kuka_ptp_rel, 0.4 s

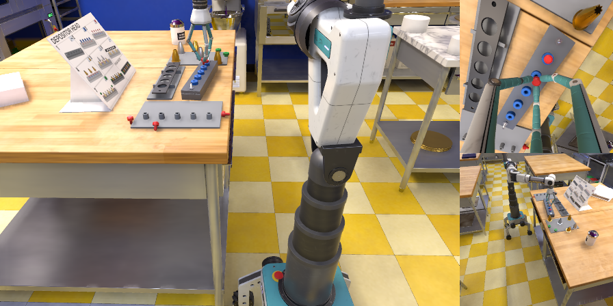R joints 44 100 -48 69 -81 87 -19, 346 -734 990, 0 0 -100, -99 17 0, 16, tips 0 -14 199, 13 7 199, -11 7 200. Torso joints 361. Base. Camera 280 666 1438, -2 -83 -56, -100 4 -2

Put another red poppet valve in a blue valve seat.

PTP_REL {A1 -0.91, A2 0.01, A3 -3.17, A4 0.65, A5 1.55, A6 -3.82, A7 0.12}
GRIP(0.8)
SET_thumb({thumb_x 0.0, thumb_y -2.2, thumb_z 1.3})
SET_index({index_x 3.2, index_y 1.2, index_z 2.4})
SET_middle({middle_x -3.9, middle_y 1.5, middle_z 2.0})
